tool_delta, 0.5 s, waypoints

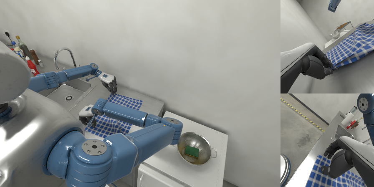R -336 994 637, 0 100 0, -89 0 45, 42, tips 21 35 177, 34 98 178, 9 99 178, -14 57 94, -30 55 85. L -214 1045 1021, 38 90 -20, -81 43 40, 0, tips 22 -51 178, 36 -69 178, 12 -71 179, -14 -61 79, -31 -59 72. Camera 1149, 2 72 69, 100 -3 0

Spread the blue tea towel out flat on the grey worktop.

R500518530499499500499t500500500r500500500l500500500 L500499500500500500500t503461484i493515493m495516491r500500500l501501501
